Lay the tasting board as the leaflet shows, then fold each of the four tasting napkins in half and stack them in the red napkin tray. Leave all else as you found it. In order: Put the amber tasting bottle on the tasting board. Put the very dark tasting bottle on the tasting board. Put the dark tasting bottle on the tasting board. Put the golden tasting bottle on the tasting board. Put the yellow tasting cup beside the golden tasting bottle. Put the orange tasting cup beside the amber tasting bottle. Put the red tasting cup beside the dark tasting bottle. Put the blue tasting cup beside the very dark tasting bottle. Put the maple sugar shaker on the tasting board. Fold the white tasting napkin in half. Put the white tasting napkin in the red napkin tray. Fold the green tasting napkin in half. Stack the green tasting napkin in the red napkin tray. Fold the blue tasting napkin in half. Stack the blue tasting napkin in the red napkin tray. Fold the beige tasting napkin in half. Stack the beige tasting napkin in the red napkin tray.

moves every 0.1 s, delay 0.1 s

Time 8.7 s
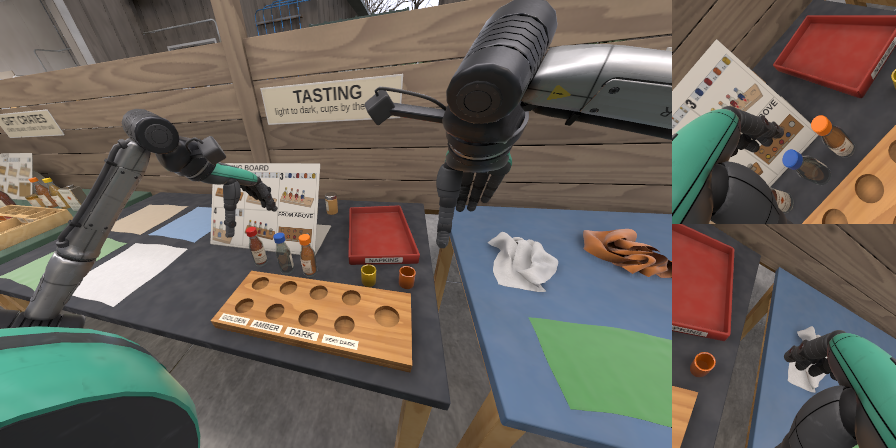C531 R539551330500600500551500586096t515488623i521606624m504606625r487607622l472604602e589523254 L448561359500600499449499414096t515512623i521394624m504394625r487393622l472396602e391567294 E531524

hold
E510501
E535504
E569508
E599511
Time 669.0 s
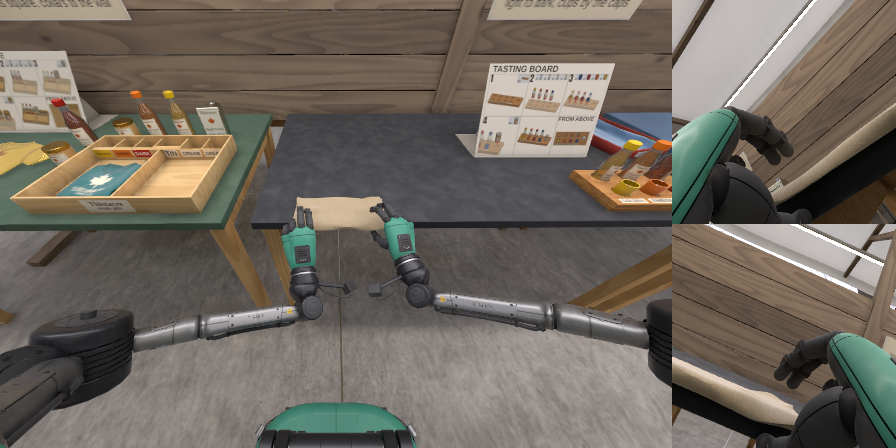C547 R526614358469545584501412547051t515514624i524579626m507580626r490540566l478540559e603573269 L477615356482531593500595469050t515485624i524421626m506420625r490460566l479461560e414588273 E500538

R500495500 L500494501
R500494500 L500494500
R500494500 L500494500
R500494500 L500495500
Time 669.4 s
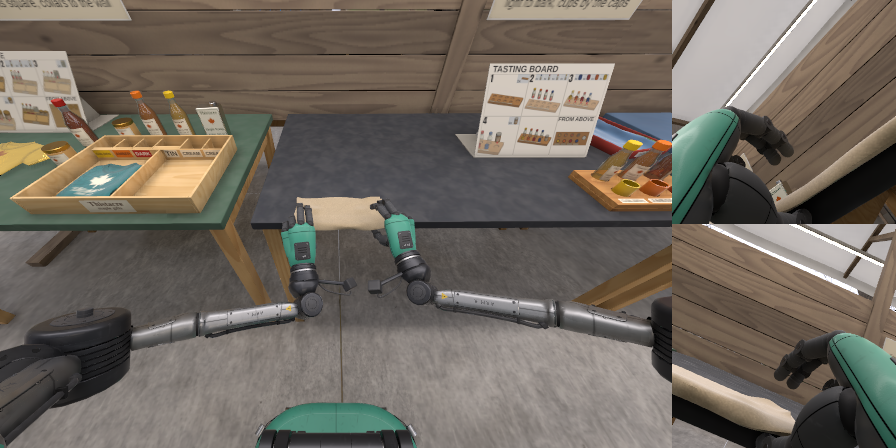C547 R526612358469545584501412547051t515514624i524579626m507580626r490540566l478540559e603572269 L477613357482531593500595469050t515485624i524421626m506420625r490460566l479461560e413588274 E500538

R500495500 L500495500
R500495500 L500496500
R500495500 L499496500
R500495500 L499496500e498496503
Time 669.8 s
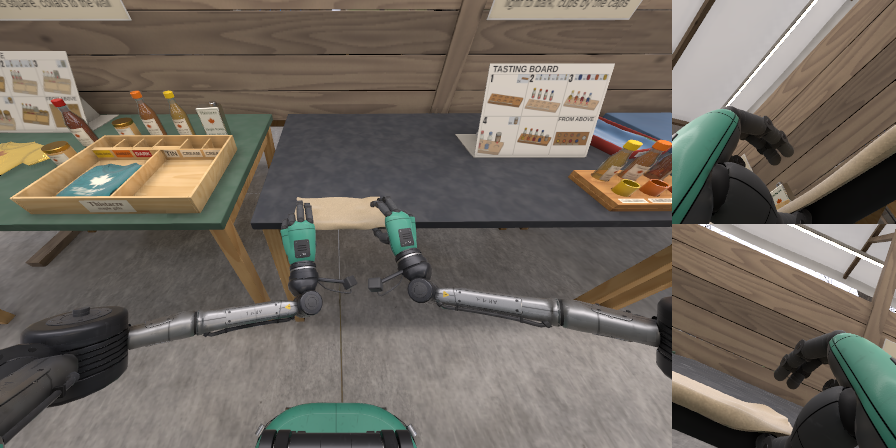C547 R526610358470545584501412547051t515514624i524579626m507580626r490540566l478540559e604571269 L477611357482531593500595469050t515485624i524421626m506420625r490460566l479461560e413587274 E500538

R500496501 L500495501
R500496501 L500495501
R500496500 L500496500
R500497500 L500497500
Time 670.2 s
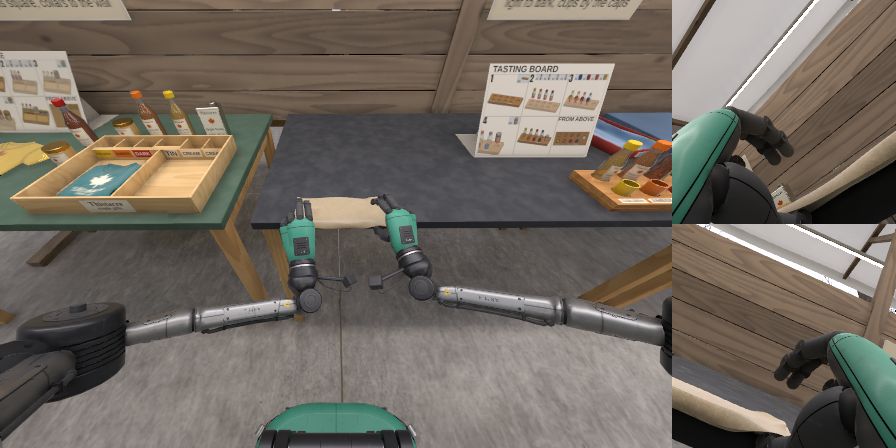C547 R526608359470545584501412547051t515514624i524579626m507580626r490540566l478540559e605570269 L477609357482531593500595469050t515485624i524421626m506420625r490460566l479461560e412586275 E500538

hold
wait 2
R500499500 L500499500
R500498500 L500498500
R500497501 L500498501
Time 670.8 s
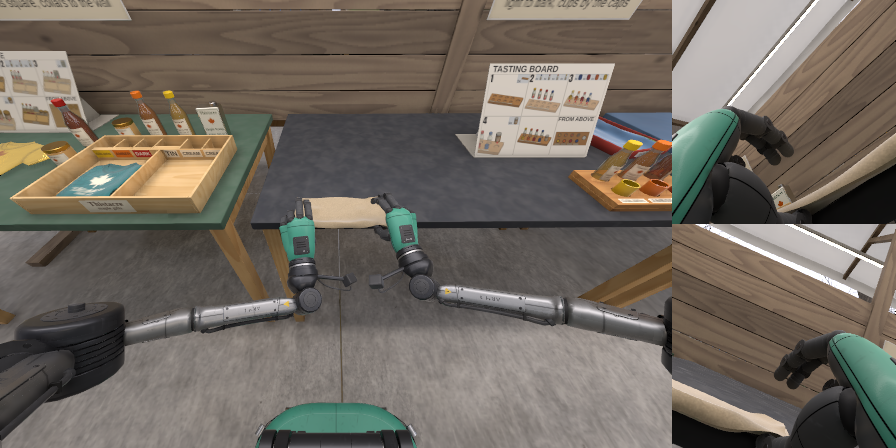C547 R526608359470545584501412547051t515514624i524579626m507580626r490540566l478540559e605570269 L477608357482531593500595469050t515485624i524421626m506420625r490460566l479461560e412586275 E500538

R500497501 L500498501
R500497501 L500497501
R500498501 L500497501
R500498502 L500497502
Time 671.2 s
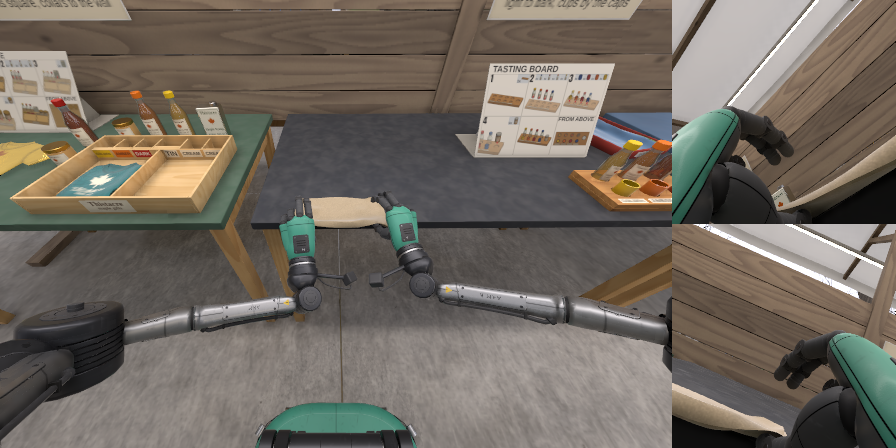C547 R526607359470545584501412547051t515514624i524579626m507580626r490540566l478540559e605569269 L477607358482531593500595469050t515485624i524421626m506420625r490460566l479461560e412585275 E500538

R500498502
R500498501 L500498501
R500498501
L500499501
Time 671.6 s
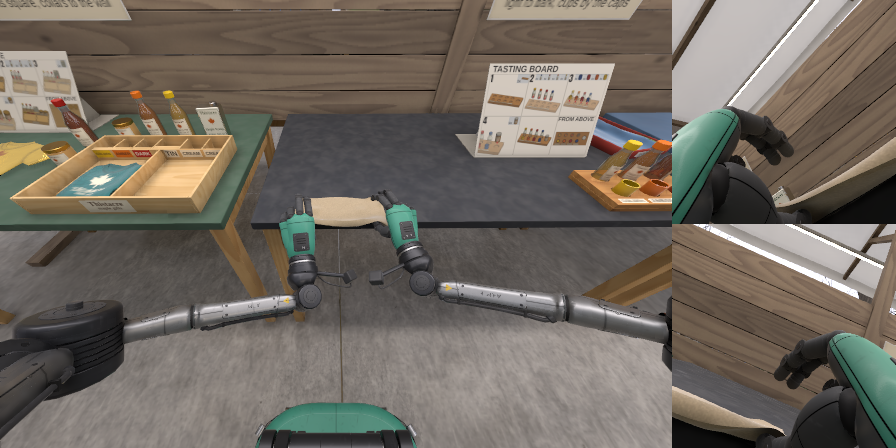C547 R526606360470545584501412547051t515514624i524579626m507580626r490540566l478540559e605569269 L477607358482531593500595469050t515485624i524421626m506420625r490460566l479461560e412585275 E500538

hold
hold
hold
R500501499t500505500i500495500m500494500 L500501499t500495500i500505500m500505500
R500502498 L500502498
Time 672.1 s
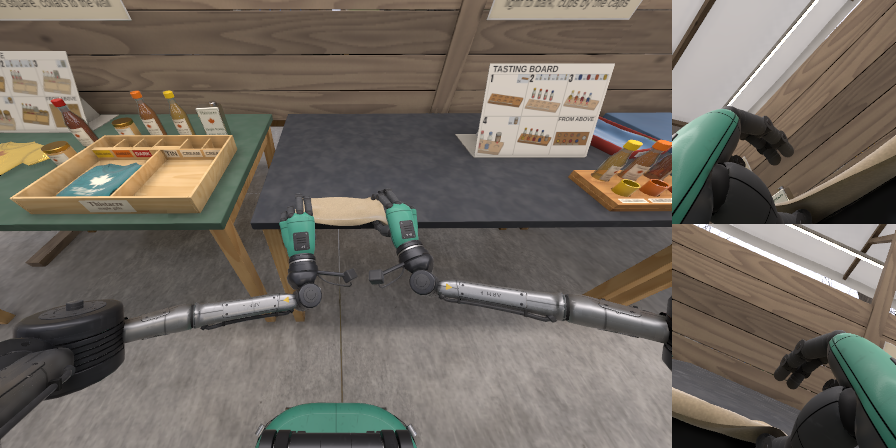C547 R526606360470545584501412547051t515514624i524579626m507580626r490540566l478540559e605569269 L477606359482531593500595469050t515485624i524421626m506420625r490460566l479461560e412585275 E500538

R500503498i500494500m500494500 L500503498t500495500i500505500m500505500
R500503498t500504500i500494500m500494500 L500503499t500496500i500506500m500505500
R500503498t500504500i500494500m500494500 L500503499t500497500i500506500m500505500
R500502498t500504500i500494500m500494500 L500503499t500497500i500506500m500505500
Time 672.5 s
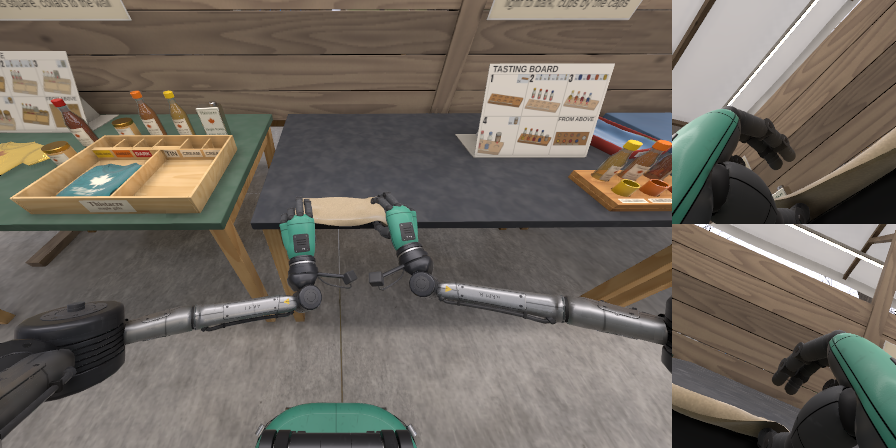C547 R526607360470545584501412547038t515519625i524572626m507572626r490540566l478540559e605570269 L477608358482531593500595469038t515480624i524427626m506426625r490460566l479461560e412586275 E500538

R500502498t500504500i500494500m500494500 L500503499t500496500i500506500m500505500
R500503498t500505500i500494500m500494500 L500503499t500496500i500506500m500505500
R499503498t500505500i500494500m500494500 L500503498t500496500i500506500m500505500
R499503498t500505500i500494500m500494500 L500503498t500496500i500506500m500505500
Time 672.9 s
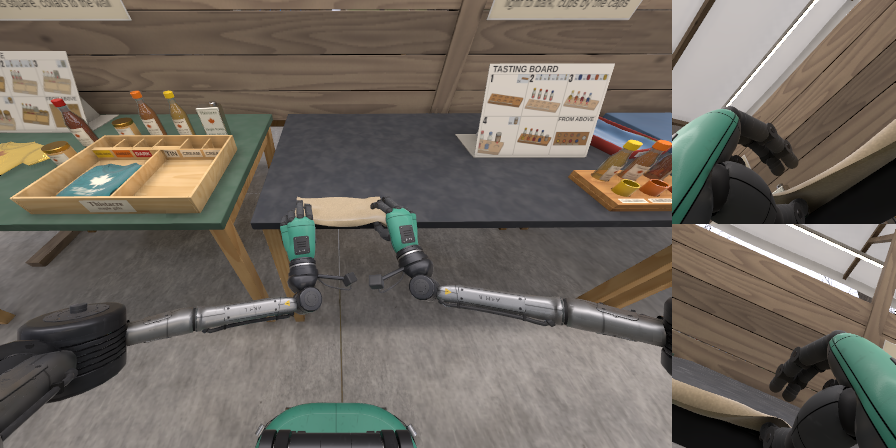C547 R526608359470545584501412547025t515524625i524565626m507564626r490540566l478540559e605570268 L477609358482531593500595469027t515476624i524435626m506433625r490460566l479461560e412586275 E500538

R500503498t500505500i500494500m500494500 L500503499t500496500i500506500m500505500
R500503498t500505500i500494500m500494500 L500503499t499495500i500506500m500505500
R500503498t500506500i500494500m500494500 L500503499t499495500i500506500m500506500
R500503498t500506500i500493500m500494500 L500503499t500495500i500507500m500506500
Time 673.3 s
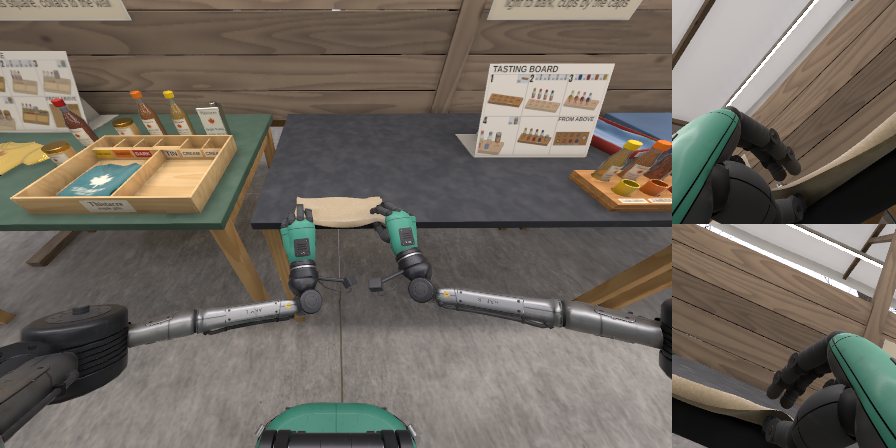C547 R526609358470545584501412547012t515531625i524557626m507557626r490540566l478540559e604571268 L477611357482530593500595469015t515471624i524443626m506439626r490460566l479461560e413587274 E500538

R500503498t499506499i500493499m500494499 L500503499t500495500i500507499m500506500
Rt499506499i499493498m500493499 L500502498t500495500i500507498m500506500
R500501499t500505500 L500501499t500495500m500506500
Lt500495500m500506500
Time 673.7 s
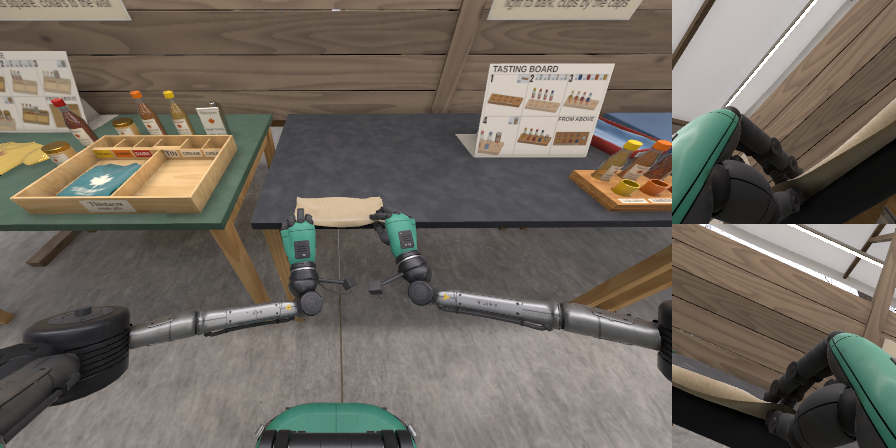C547 R526611357470545584501412547000t515536624i524550625m507550626r490540566l478540559e604571268 L477612357482530593500595469001t515465624i524451625m506447626r490460566l479461560e413587274 E500538

Rt501513496i498494498m499493496r500500499l501500500 L500500500t500494500
Rt502525490i496488495m498487493r500500497l501500498 Lt500492500m500504499
Rt504534483i494483492m497483489 Lt500494499i499499500
Rt504533484r500500497l501500497 Lt502483494i497506498m499510495r500500498l500500499
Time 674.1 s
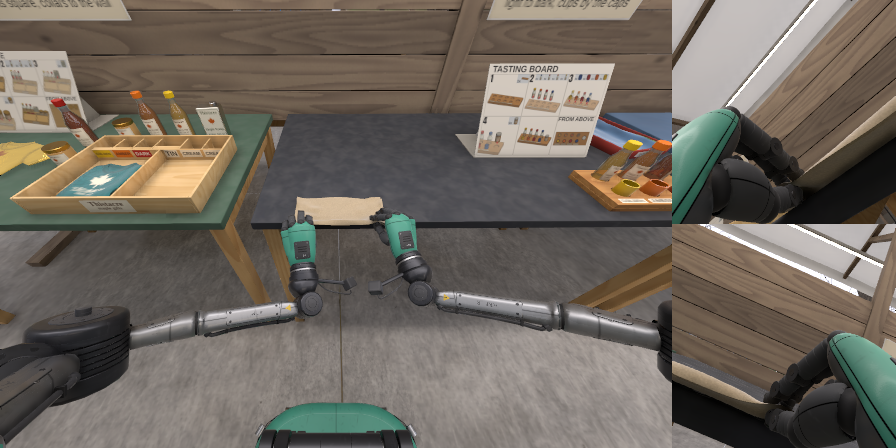C547 R526611357470545584501412547000t515537625i524549625m507549626r490540565l479540558e604572268 L477612357482531593500595469000t514463626i525451625m507449627r490460566l479461560e413587274 E500538

Rr500500497 Lt503472487i496512495m498515491r500500497l500500497
Rm498485491l500500498 Lt504464483i495516493m496519489r500500497l501500497
Rr500500497l500500498 Lm497518489r500500497
Rl500500498 Lr500500497l501499498
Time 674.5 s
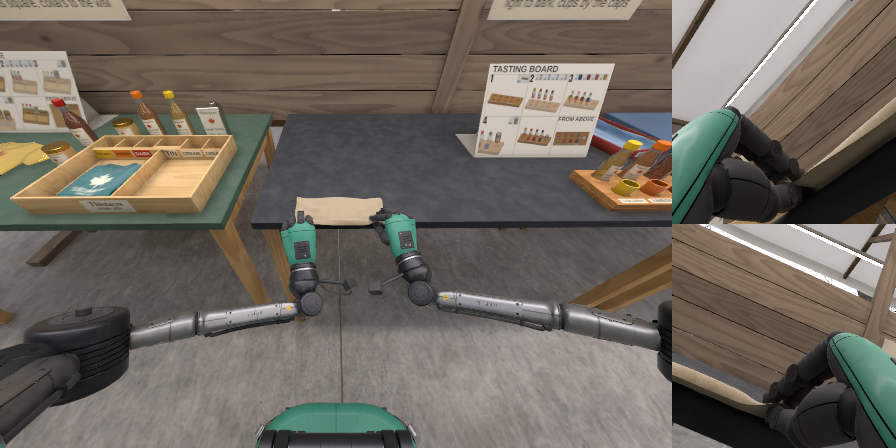C547 R526611357470545584501412547000t516538625i525548625m506547625r490540561l479540555e604572268 L477612357482531593500595469000t515462625i525452625m506451627r490460563l479461557e413587274 E500538

Rr500501497l500501498 Lr500500497l500500498
Rl500501498 Li495515493r500500497l500500498
R500499500r500501498l500501498 Lr500500497l500500498
R500497499499500499500 L499497499499500500500l500499498
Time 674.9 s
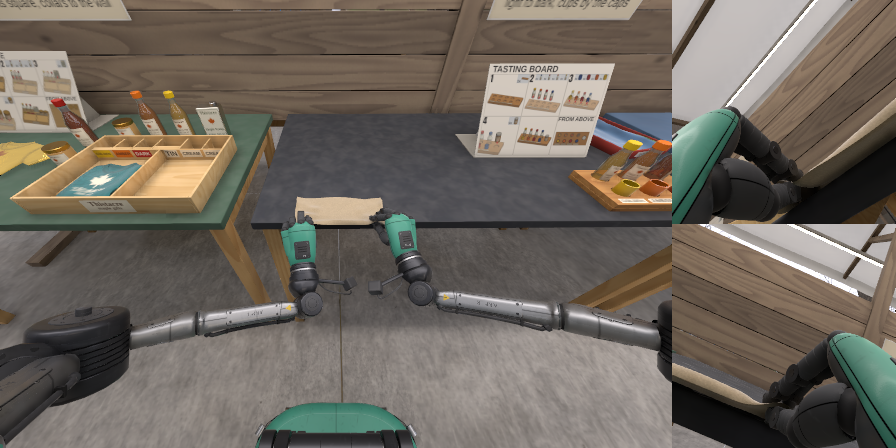C547 R526611357470545584501412547000t516538625i525548625m507547626r490541558l479541553e604572268 L477612357482531593500595469000t514461625i524452625m506451627r490460560l479460555e413587274 E500538

R500494497498500499500r499501499l500501499e504493501 L499493499497500500500t505465483r500499498l500499498
R500490496497500499500 L500488499496499500500l500499498
R500488497496500499500r500501499 L500485499495499500500
R500485498496499500500r500501499 L500483499494499501500r499499499l500499499
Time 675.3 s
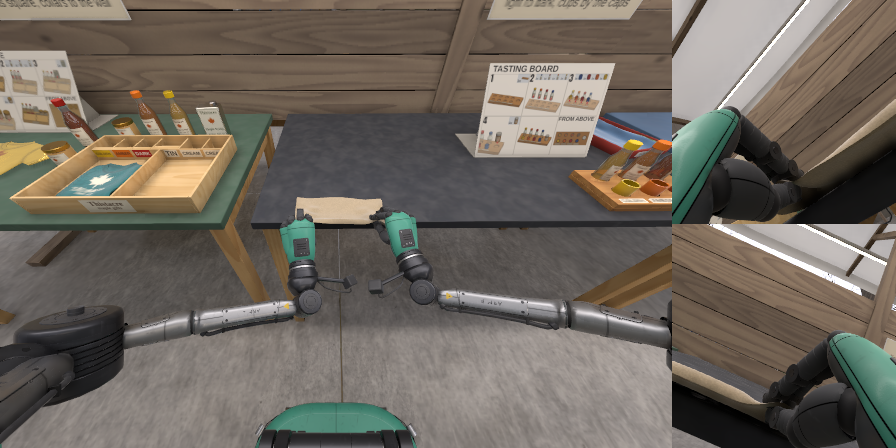C547 R526609356470547583500413549000t516538625i525548625m507547626r490542557l478542551e606569268 L477609356481534592500594465000t514462625i524452625m506451627r490459557l478459552e411586274 E500538

R499483499495499500500 L500482500493499501500e492490504
R500482500495499499500 L500480501493499500500r500499499
R500481502495499499500 L500479503493499500500r500498499
R500479504494500499500 L500479505492499500500
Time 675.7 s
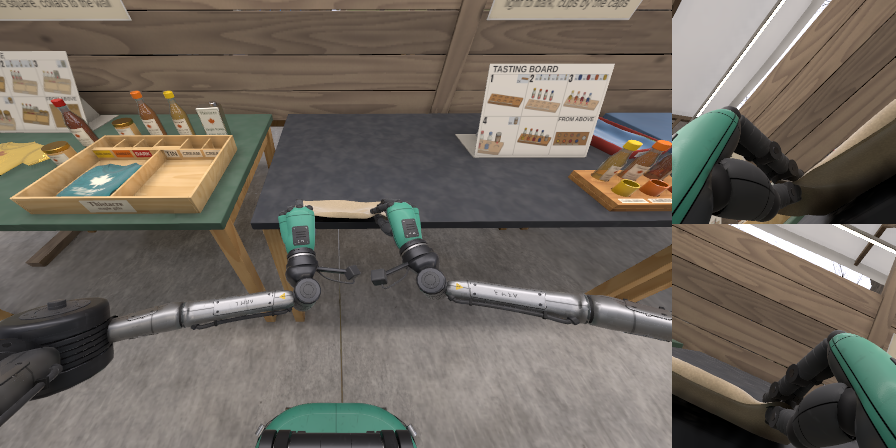C547 R525602356470553579499417555000t516538625i525549625m507547626r490543556l478542551e609565267 L477602356480543588500590456000t514462625i524452625m506451627r490459556l478458551e408583275 E500538

R500477505494500499500 L500477506492499500500
R500476507494499499500 L500476508491499500500
R500476508493499499500 L500475510491499501500e499488510
R500475510493500499500 L500475511491499501500e500487511
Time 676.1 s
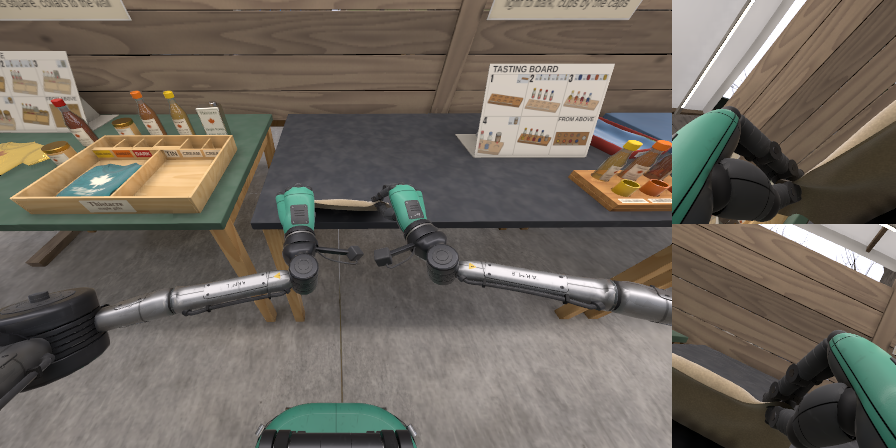C547 R525593358470560574497422562000t516538625i525549625m507547626r490543556l478542551e611560267 L477593359478553582501584446000t514461625i524452625m506451627r490457556l478458551e407580277 E500538

R500475510494500499500 L500475511492499500500e502488511
R500476511494499499500 L500476511492499500500e503489511
R501477511494499499500 L500477511492499500500e504489511
R500478510495500499500 L500478510493499500500
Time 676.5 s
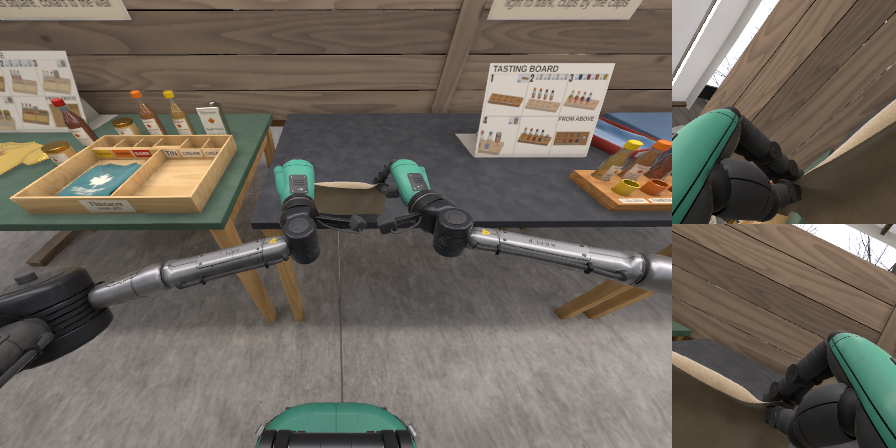C547 R525583362470568568496428570000t516538625i525549625m507547626r490543556l478542551e612553269 L477583363477563574501576435000t514461625i524452625m506451627r490457556l478458551e408574282 E500538

R500482508496500499500 L500482509494499500500
R500490504 L500490505
R501496501499500500500e500493501
hold
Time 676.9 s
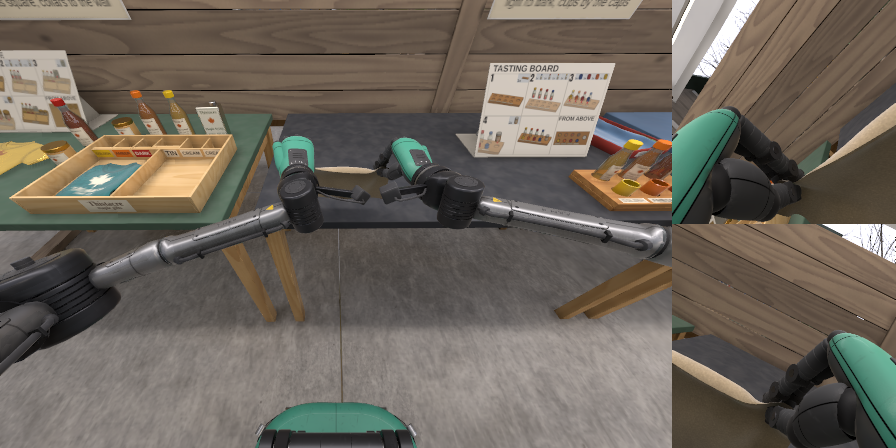C547 R525577365471572563495433574000t516538625i525549625m507547626r490543556l478542551e612548271 L477577367476569568502571429000t514461625i524452625m506451627r490457556l478458551e410571285 E500538

R500499500
hold
hold
hold
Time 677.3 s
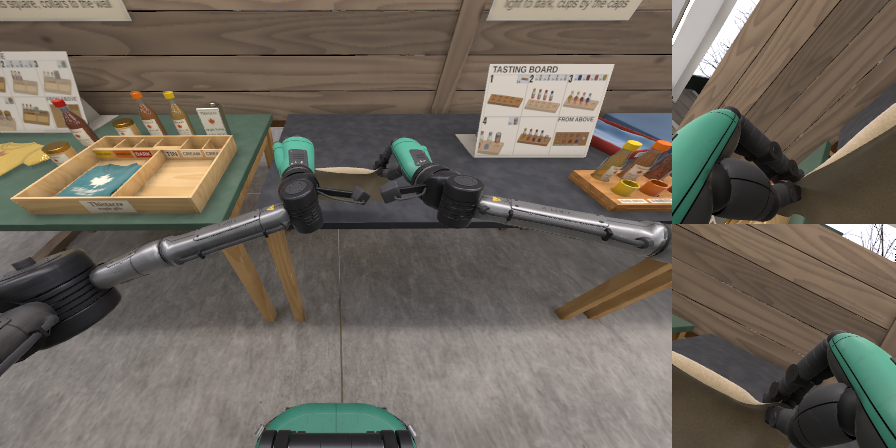C547 R525577365471572563495433574000t516538625i525549625m507547626r490543556l478542551e612548271 L477577367476569568502571429000t514461625i524452625m506451627r490457556l478458551e410571285 E500538

hold
hold
hold
R499493498499500499500 L498492499499500500500
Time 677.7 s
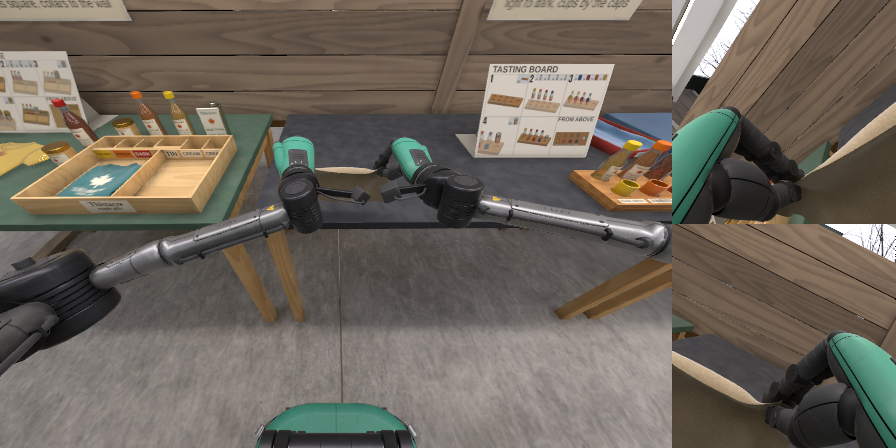C547 R525577365471572563495433574000t516538625i525549625m507547626r490543556l478542551e612548271 L477577367476569568502571429000t514461625i524452625m506451627r490457556l478458551e410571285 E500538

R497485496 L497484499498500501500
R495476494500501498500 L495476498498500501500
R492472493499502498500 L492472497497500501500
R489471492498502498500 L490471497497500501500
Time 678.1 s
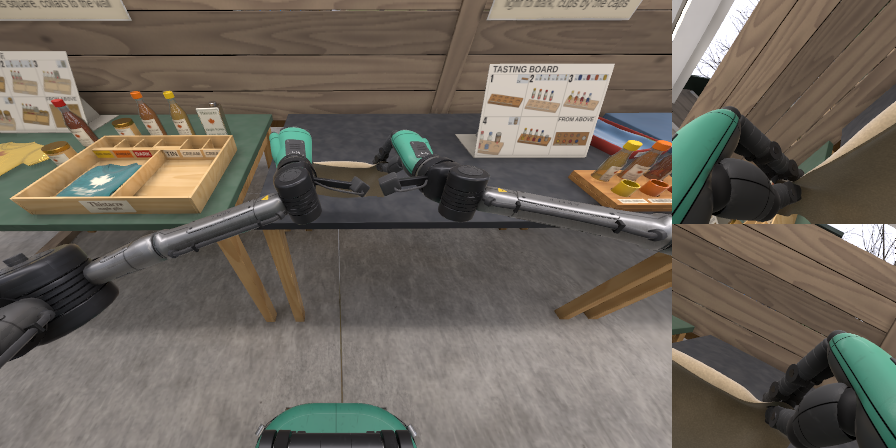C547 R524571364472573563495434575000t516538625i525549625m507547626r490543556l478542551e612545271 L476571366475570567501569428000t514461625i524452625m506451627r490457556l478458551e409569286 E500538

R488472492499501498500 L489472497497500502500e493485504
R487474492499501498500 L488475496497500502500e491485502
R487476491499501498500 L487476496497500502500
R486477491499502498500e491486511 L485477497
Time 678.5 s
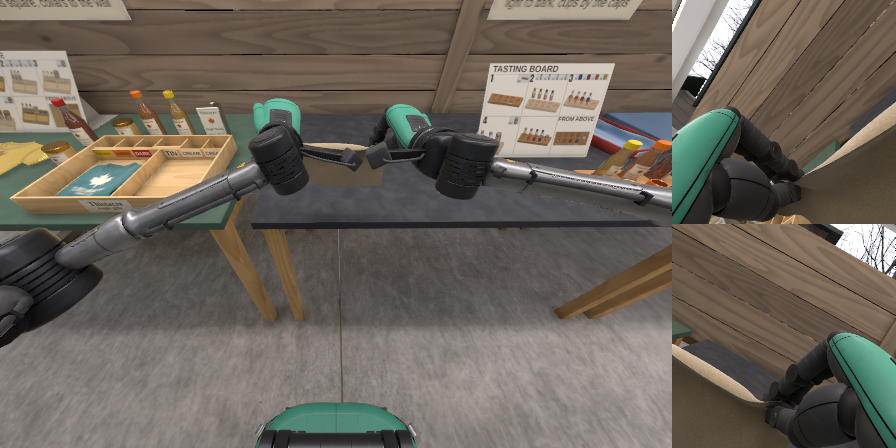C547 R519559361476575562495435576000t516538625i525549625m507547626r490543556l478542551e610540275 L472559365474572564499566425000t514461625i524452625m506451627r490457556l478458551e406563287 E500538

R484479492499502498500e489486513 L485479497498500501500
R482480492498501499500 L483480496498500501500
R481481492498501499500 L481481496498500502500
R479483491 L479483496
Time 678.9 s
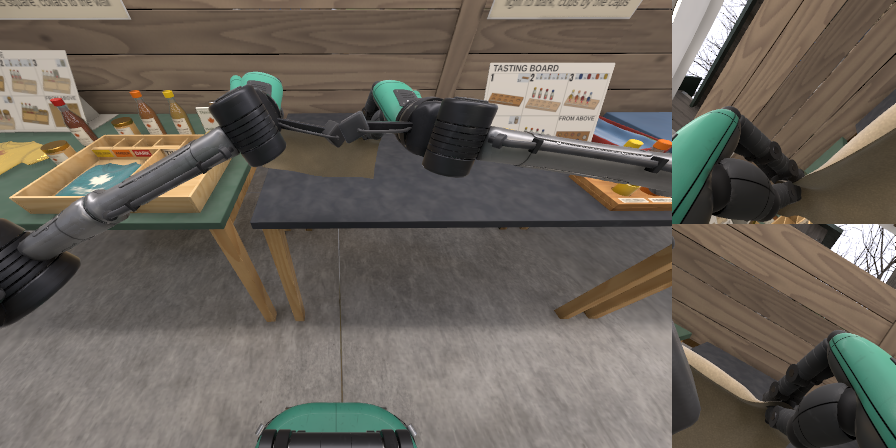C547 R513550357478576561495437577000t516539625i525549625m507547626r490543556l478542551e605535280 L465550363473574562498564423000t514461625i524452625m506451627r490457556l478458551e402559286 E500538

R476484491499501498500 L477484496499501502500
R474485491498502498500 L475485496e481489487
R474486491 L474486496499501501500
R477489492499501500500 L477490496499500501500
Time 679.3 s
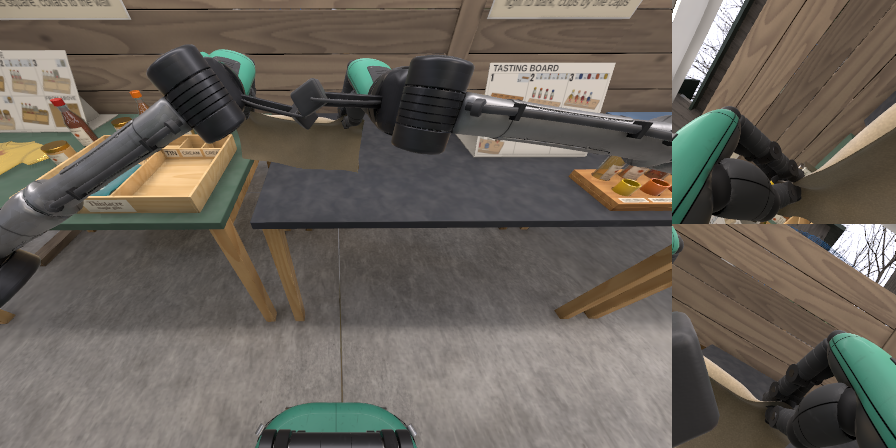C547 R503543354481578560495439579000t516539624i525549625m507547626r490543556l478542551e596530287 L456543362471574561496562422000t514461625i524452625m506451627r490457556l478458551e395555282 E500538

R483493494e483491509 L483494497499500501500
R491496497e492493504 L491496498
Re497498501 L497498500
hold
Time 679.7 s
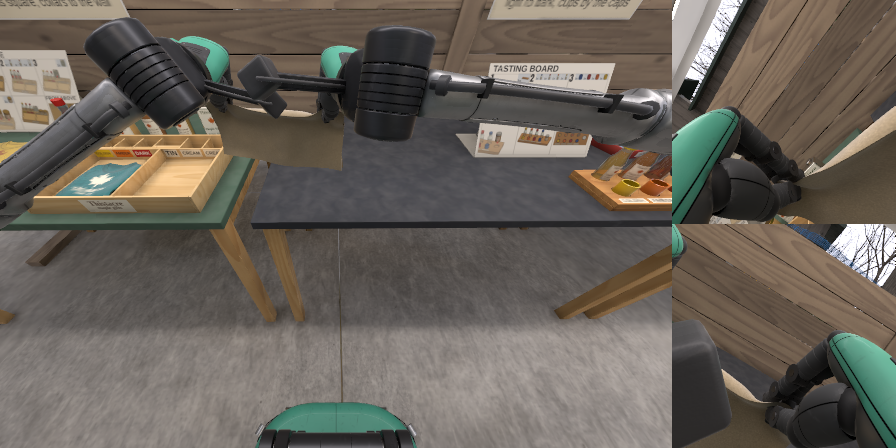C547 R495540351482579559496439579000t516539624i525549625m507547626r490543556l478542551e590527291 L448540361471575560495561421000t514461625i524452625m506451627r490457556l478458551e390553278 E500538

hold
hold
hold
hold
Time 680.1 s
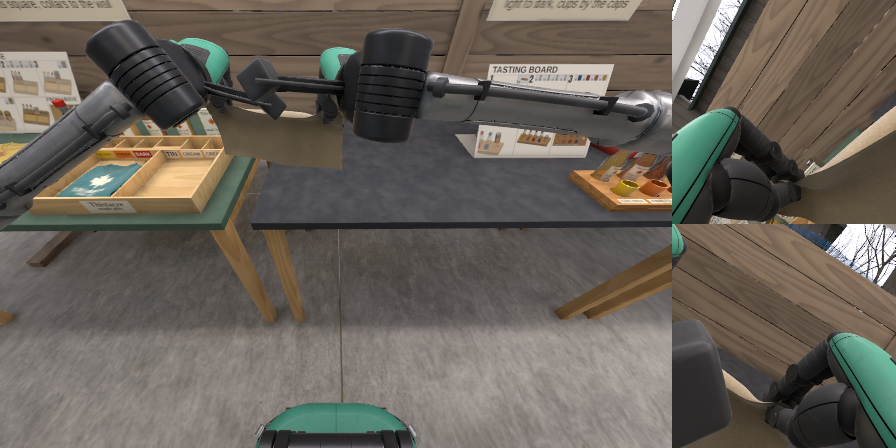C547 R495541352482579559496439579000t516539624i525549625m507547626r490543556l478542551e589528291 L448541361471575560495561421000t514461625i524452625m506451627r490457556l478458551e390553278 E500538

hold
hold
hold
Le497496499
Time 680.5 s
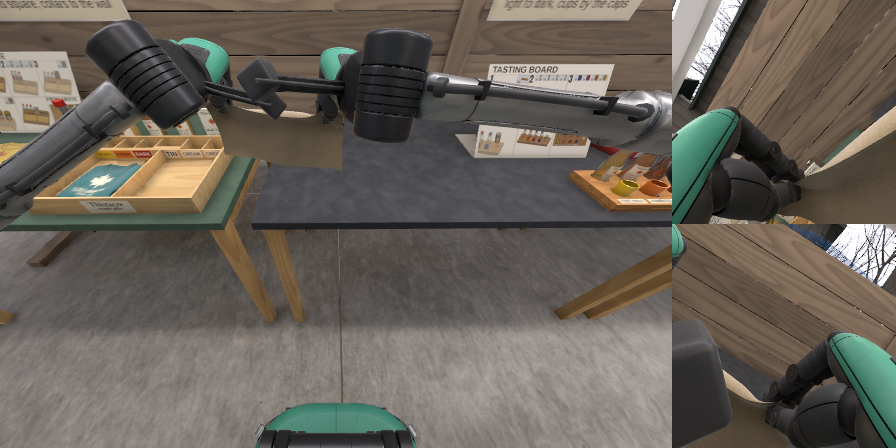C547 R495541352482579559496439579000t516539624i525549625m507547626r490543556l478542551e589528291 L448541361471575560495561421000t514461625i524452625m506451627r490457556l478458551e390553278 E500538

Le494488498
Le492481497
Le492478496
Le492478495
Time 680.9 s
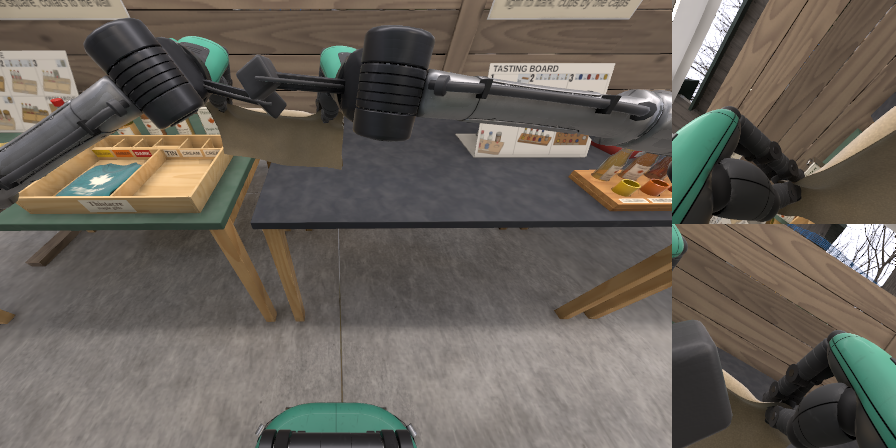C547 R495540351482579559496439579000t516539624i525549625m507547626r490543556l478542551e589527291 L448540361471574560495561421000t514461625i524452625m506451627r490457556l478458551e388548277 E500538

Le493480495
hold
hold
hold
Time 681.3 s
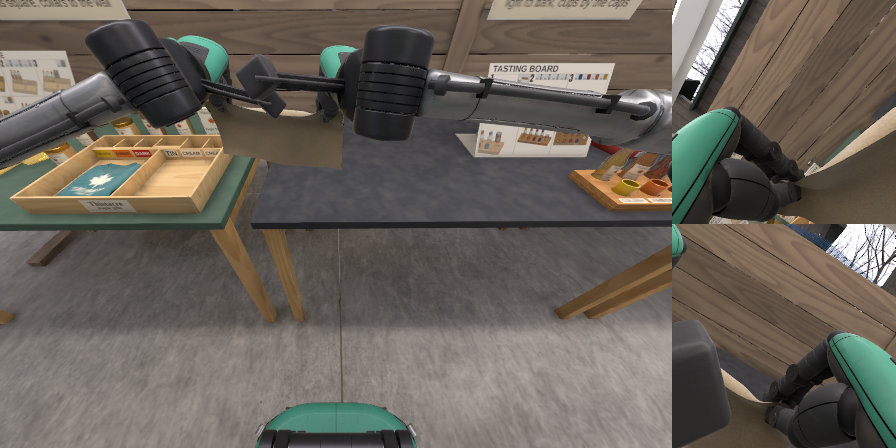C547 R495540351482579559496439579000t516539624i525549625m507547626r490543556l478542551e589527291 L448540361471574560495561421000t514461625i524452625m506451627r490457556l478458551e386541276 E500538

hold
B501499500
B502495499
B504491497
B507486496
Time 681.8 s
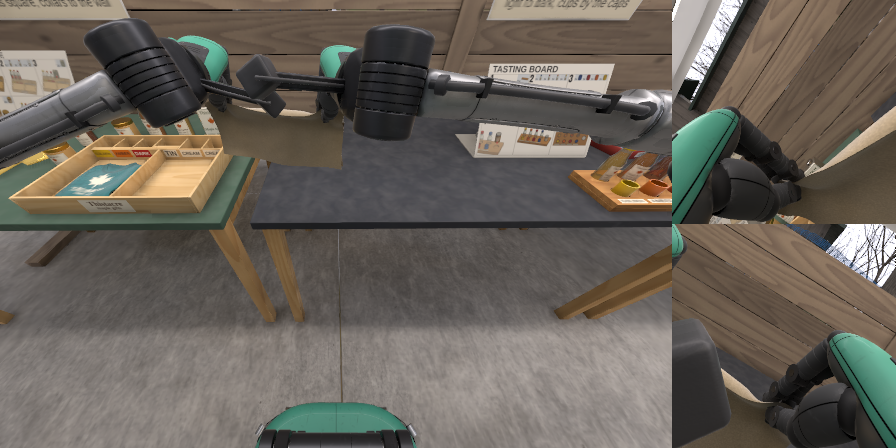C547 R495540351482579559496439579000t516539624i525549625m507547626r490543556l478542551e590527291 L448540361471575560495561421000t514461625i524452625m506451627r490457556l478458551e387541276 E500538

B510481495
B512476493
B514472492
B516468491
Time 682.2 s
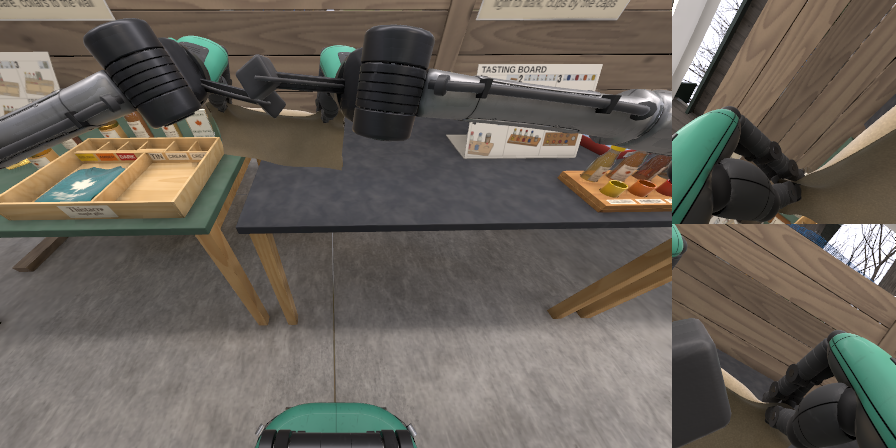C547 R495540351482579559496439579000t516539624i525549625m507547626r490543556l478542551e590527291 L448540361471575560495561421000t514461625i524452625m506451627r490457556l478458551e386541276 E500538

B519463490
B521459489
L502500501 B522456488
B524452486
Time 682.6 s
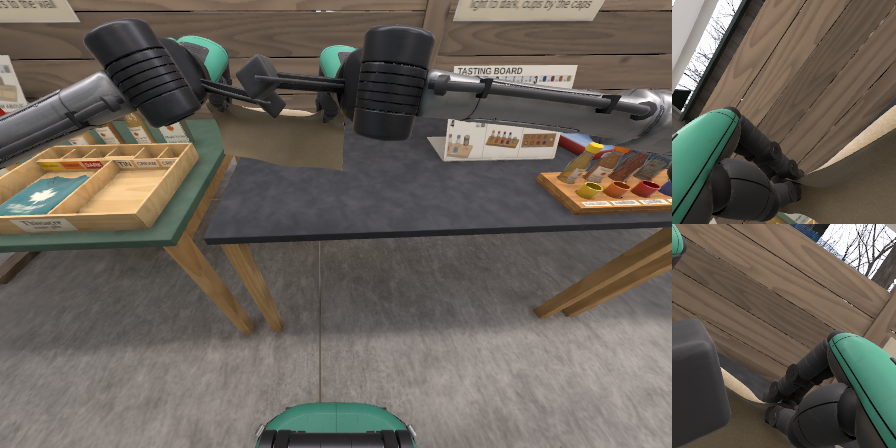C547 R495540351482579559496439579000t517539624i525549625m507547626r490543556l478542551e590527291 L448540361471575560495561421000t514461625i524452625m506451627r490457556l478458551e386541276 E500538

B526448485
B527445485
B528443484
B529440483
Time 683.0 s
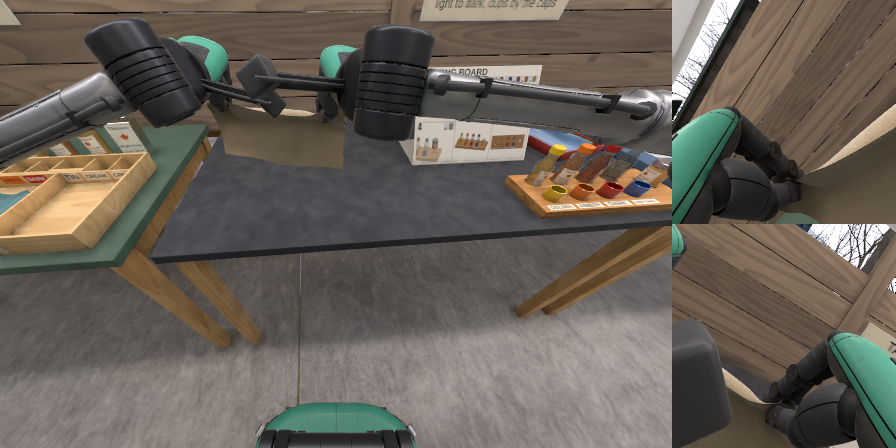C547 R495540351482579559496439579000t517539624i525549625m507547626r490543556l478542551e590527291 L448540361471575560495561421000t514461625i524452625m506451627r490457556l478458551e386541276 E500538

B531438483
B532436483
B532435482
B532433481
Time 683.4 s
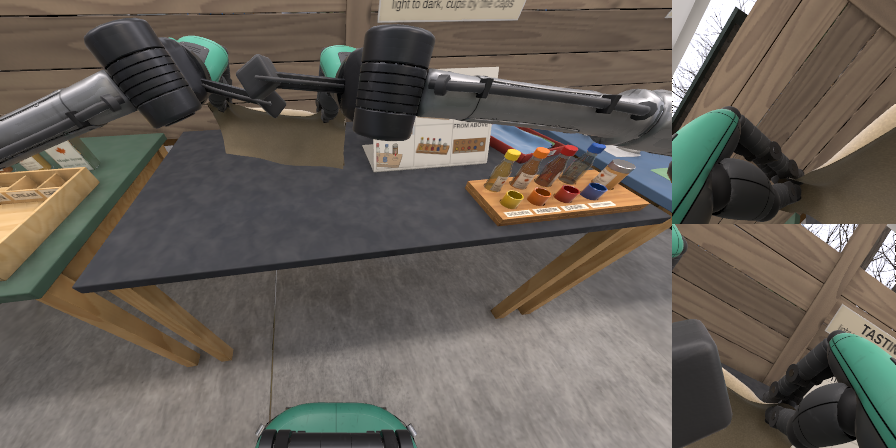C547 R495540351482579559496439579000t517539624i525549625m507547626r490543556l478542551e590527291 L448540361471575560495561421000t514461625i524452625m506451627r490457556l478458551e386541276 E500538

B533432481
B534432481
B534432481
B534432481
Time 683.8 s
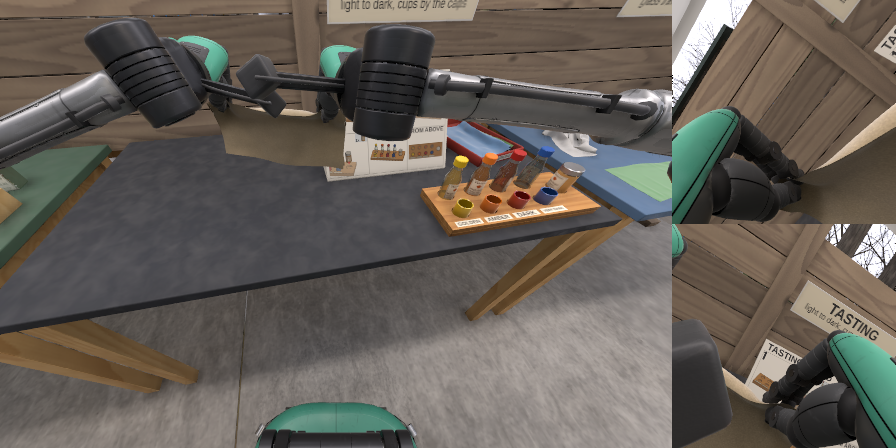C547 R495540351482579559496439579000t517539624i525549625m507547626r490543556l478542551e589527291 L448540361471575560495561421000t514461625i524452625m506451627r490457556l478458551e386541276 E500538

B533433481
B533434481
B532434482
B532436483
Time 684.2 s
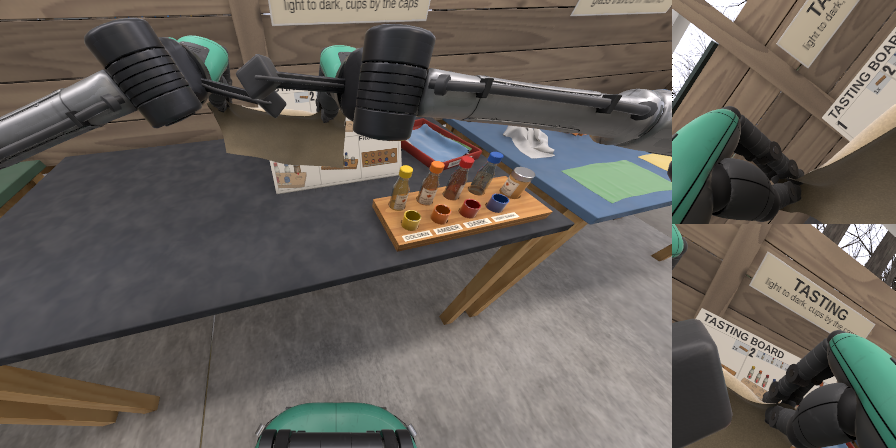C547 R495540351482579559496439579000t517539624i525549625m507547626r490543556l478542551e589527291 L448540361471575560495561421000t514461625i524452625m506451627r490457556l478458551e386541276 E500538

B531438483
B530440483
R499499499500500499500 B528442484
B527446485
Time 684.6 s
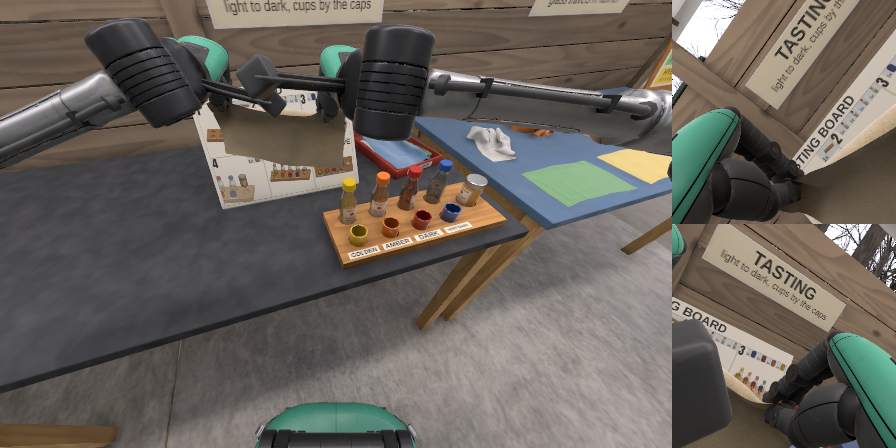C547 R495540351482579559496439579000t517539625i525549625m507547626r490543556l478542551e589527291 L448540361471575560495561421000t514461625i524452625m506451627r490457556l478458551e386541276 E500538

B525449486
B524452486
B522455487
B520459489
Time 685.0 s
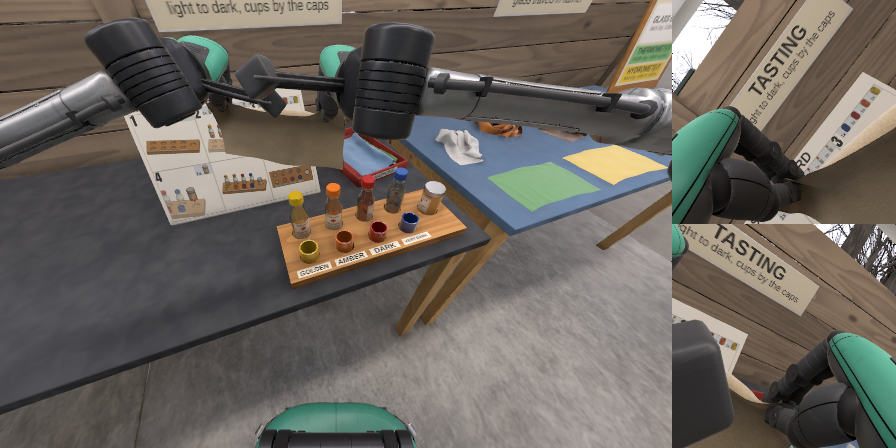C547 R495540351482579559495439579000t517539625i525549625m507547626r490543556l478542551e589527291 L448540361471575560495561421000t514461625i524452625m506451627r490457556l478458551e386541276 E500538

B518464490
B516468491
B514472492
B512476494
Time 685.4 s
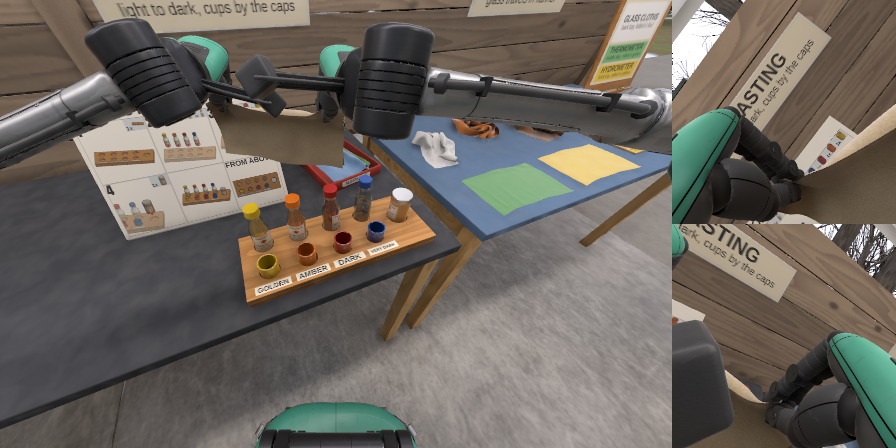C547 R495540351482579559495439579000t517539625i525549625m507547626r490543556l478542551e589527291 L448540361470575560495561421000t514461625i524452625m506451627r490457556l478458551e386541276 E500538

B510481495
B507486496
B505491497
B503496498
